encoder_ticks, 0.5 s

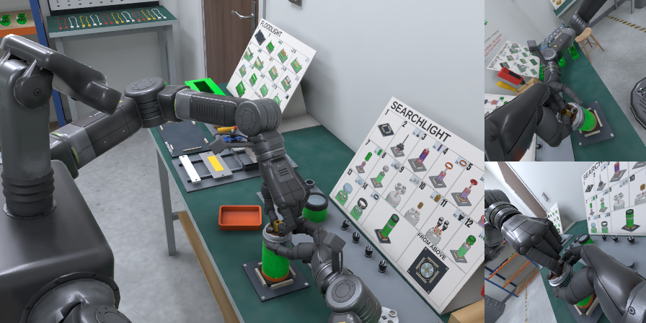R joints 54 49 -48 107 -59 39 -157, 466 -47 914, -40 88 -25, 91 42 2, 49, tips 18 15 124, 28 79 125, 5 80 125, -10 43 56, -22 42 51. L joints 105 24 -83 94 110 -64 -24, 465 -39 936, 0 0 -100, 3 100 0, 3, tips 17 -34 106, 18 -59 108, 6 -45 63, -10 -43 56, -22 -42 51. Torso joints 180. Base. Camera 33 -610 1533, 44 73 -53, 85 -52 0
2661,2606,1497,3262,1372,2490,266,49,18,15,124,28,79,125,5,80,125,-10,43,56,-22,42,51,3248,2324,1099,3114,3299,1318,1780,3,17,-34,106,18,-59,108,6,-45,63,-10,-43,56,-22,-42,51,180,0,0,2048

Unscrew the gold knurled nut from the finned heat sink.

2664,2607,1489,3260,1365,2494,272,34,20,63,105,21,52,119,6,55,117,-11,43,56,-22,42,51,3268,2336,1077,3141,3272,1351,1860,0,21,-55,92,24,-38,92,6,-45,63,-11,-42,56,-22,-42,51,179,0,0,2048
